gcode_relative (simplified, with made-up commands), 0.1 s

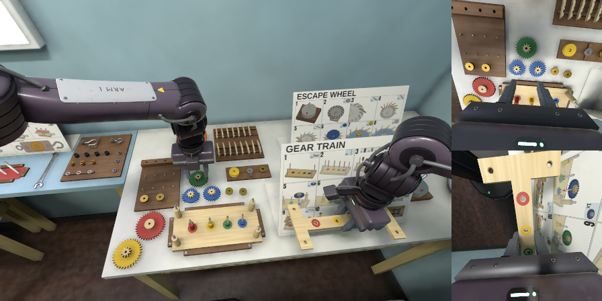R 319 -335 143, -1 0 -100, 100 0 -1, 29. L 509 41 136, 0 0 -100, 0 -100 0, 44. Base. Head -6 49. Camera 133 -11 668, 65 -7 -75, -10 -99 0

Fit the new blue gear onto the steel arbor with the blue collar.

T1 G91 G1 X0.0 Y0.0 Z0.0 A0.0 B0.0 C0.0 S19.1
T2 G91 G1 X0.2 Y-7.6 Z-3.4
